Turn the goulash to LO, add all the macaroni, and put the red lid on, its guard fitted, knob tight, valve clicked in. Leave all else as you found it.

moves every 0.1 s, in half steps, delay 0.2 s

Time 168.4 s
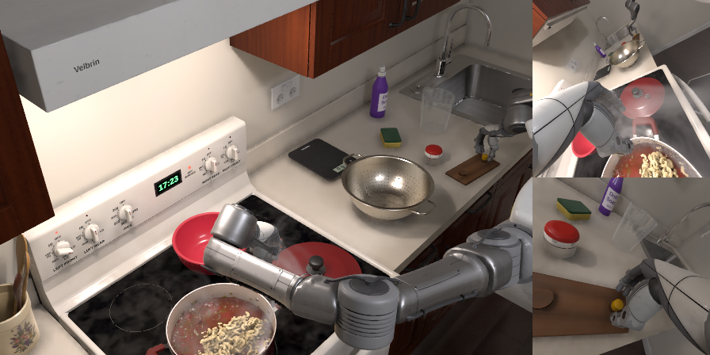C538 R695809686500600500476500597041t514522634i526580635m507580635r489543571e758703626 L498755496500600500459500409056t513485634i526413635m507413635r489457571e543700413

hold
Rt501504500i500498500m500498500
Rt501507500i500495500m500495500
Rm500495500
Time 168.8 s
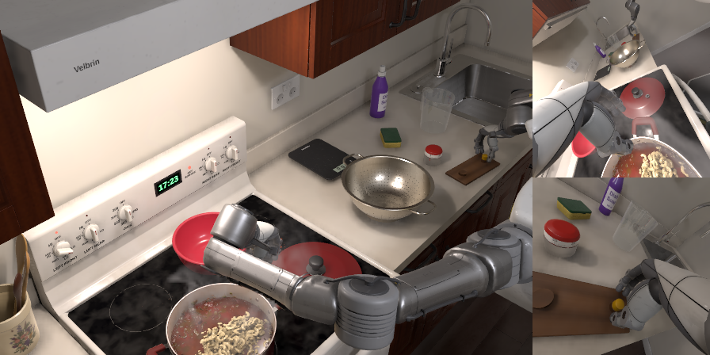C538 R695809686500600500476500597038t514524634i526579635m507579635r489543571e757703626 L498755496500600500459500409056t513485634i526413635m507413635r489457571e543700413

Rt501505500i500495500m500495500
Rt501505500i500495500m500495500
Ri500495500m500495500
Rt501504500i500495500m500495500
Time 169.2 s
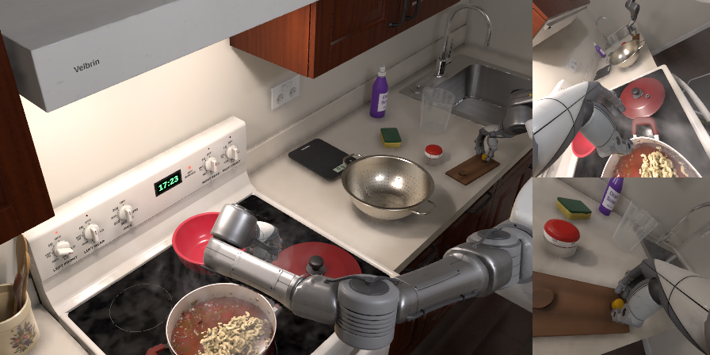C538 R695809686500600500476500597026t515531634i526573635m507573635r489543571e757703626 L498755496500600500459500409056t513485634i526413635m507413635r489457571e543700413

Rt500499500i500495500m500495500
Rt500499500i500495500m500495500
Ri500495500m500494500
Ri499495500m500494500
